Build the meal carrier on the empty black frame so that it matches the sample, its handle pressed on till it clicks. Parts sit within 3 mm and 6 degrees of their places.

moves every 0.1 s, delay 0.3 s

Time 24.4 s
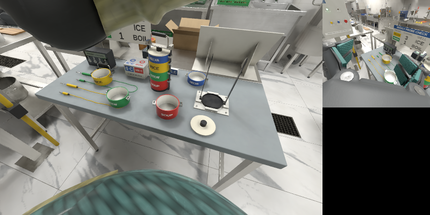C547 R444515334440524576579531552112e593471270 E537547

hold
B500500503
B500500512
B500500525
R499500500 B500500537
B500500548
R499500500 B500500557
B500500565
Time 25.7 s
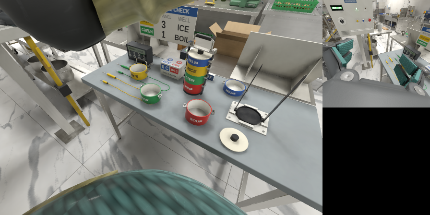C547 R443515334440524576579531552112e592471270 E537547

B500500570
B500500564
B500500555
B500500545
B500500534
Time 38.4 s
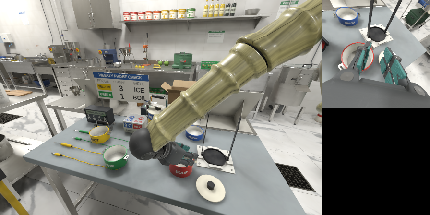C526 R526596346566563541553500415036e580481319 E494526

hold
hold
R500500499
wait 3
R502506501
R505513503e501508509
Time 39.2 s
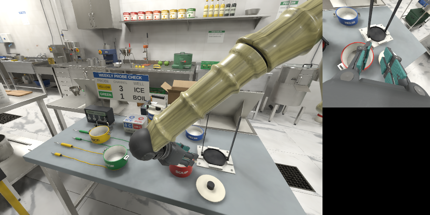C526 R527596346566563541553500415036e580481319 E494526

R507519505e500512514
R509523506500501500500e499513515
R508523505
R507519504
R505514503
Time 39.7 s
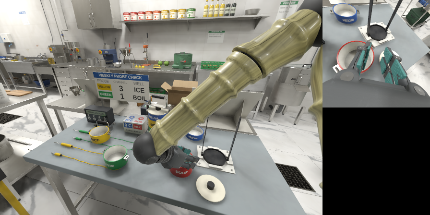C526 R529603348566563541553500415036e580485324 E494526

R503509502
R501504501
R500501500
hold
hold
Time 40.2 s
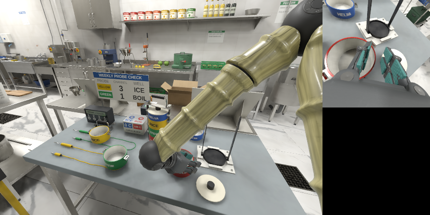C526 R532610349566563541552500415036e579489328 E494526

R500500500500500500464
hold
hold
hold
hold
hold
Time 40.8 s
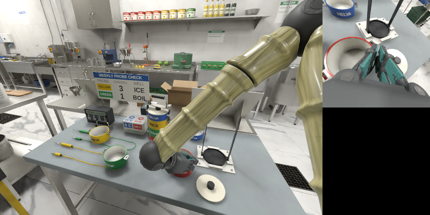C526 R532610349566563541552500415005e579489328 E494526

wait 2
R500490500
R501479500
R506466498e523485476
R512458497500501500500e533483469
R520454495500502500500e539483463
R526454494501503500500e543486459
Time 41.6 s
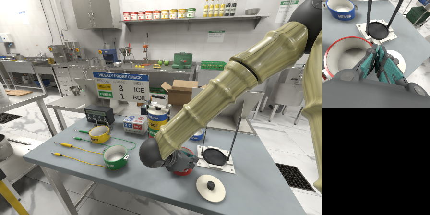C526 R533604349566563541553499415005e584485322 E494526

R529455493501503499500e544490458
R530455492500503499500e543494458
R530455493500504499500e542497458
R531456494500504499500e539500460
R531456497500504499500e536502462
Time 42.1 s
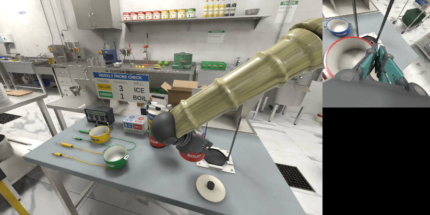C526 R545580346567563538550500413005e608479300 E494526

R530455499501505499500e532504465
R529455504501505499500e527506470
R528457509500505499500e522507476
R525463518500505499500e513505487
R520472527500505498500e505503498
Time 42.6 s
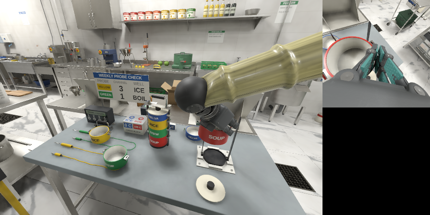C526 R564554345570564532542499409005e628481280 E494526

R513485531500504498500
R508497530501503499500
R505503523
R503504515
R501502507
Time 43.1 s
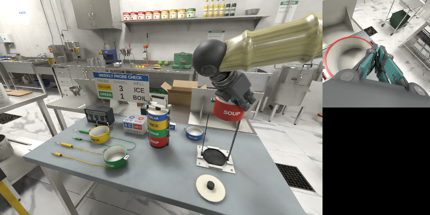C526 R573541356573563526535498406005e631483279 E494526

hold
hold
R499500500
hold
hold
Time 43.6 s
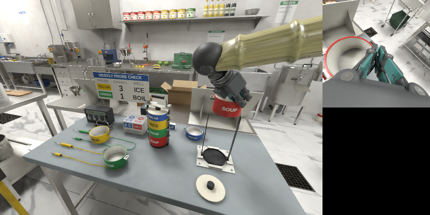C526 R575543362573563526535498406005e631483281 E494526

R499506501499501500500
R499514502
R500521503499501500500
R500524501
R499523500e502507511
R499520500
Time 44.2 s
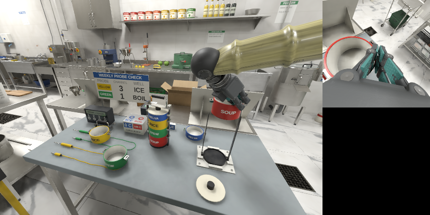C526 R575549362574563524533497406005e630484284 E494526

R500516500
R500513499
R499510499
R499508500
R499505500
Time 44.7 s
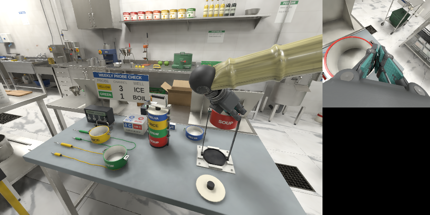C526 R575559362574563524533497406005e630487288 E494526

hold
hold
hold
R500507500
R500517500
R499529500
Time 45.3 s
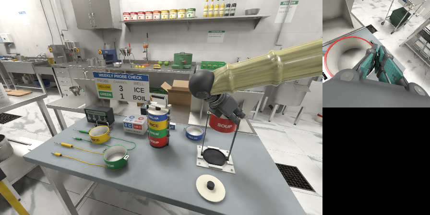C526 R575562362574563524533497406005e630487289 E494526

R499537500e499511519
R499543500
R500544500
R500544500500500501500
R499543500
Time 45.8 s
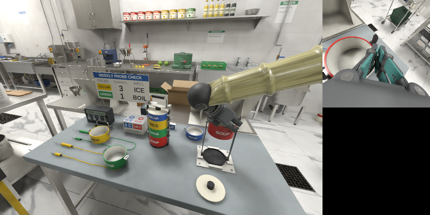C526 R575576363574563524533497406005e629491298 E494526

R499540500e496515524
R499534500e497515521
R500526499
R500518500
R500513500
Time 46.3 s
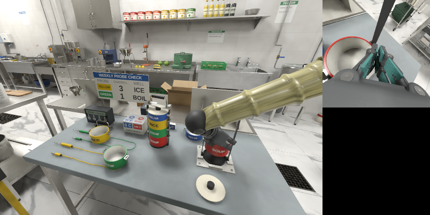C526 R575601362574563523533496406005e625498310 E494526

R500509500
R500505500
R499501500
hold
hold
